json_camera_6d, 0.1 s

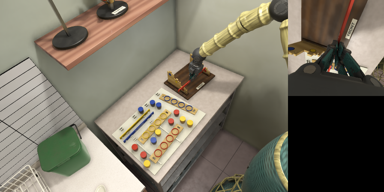R 351 -132 1305, 5 52 85, 67 62 -42, 4. Base. Camera 1123, -16 -61 -77
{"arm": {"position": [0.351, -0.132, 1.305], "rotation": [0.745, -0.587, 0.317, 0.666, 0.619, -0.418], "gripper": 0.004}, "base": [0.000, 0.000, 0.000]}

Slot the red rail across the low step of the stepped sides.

{"arm": {"position": [0.387, -0.152, 1.326], "rotation": [0.751, -0.585, 0.305, 0.658, 0.630, -0.412], "gripper": 0.000}, "base": [0.000, 0.000, 0.000]}
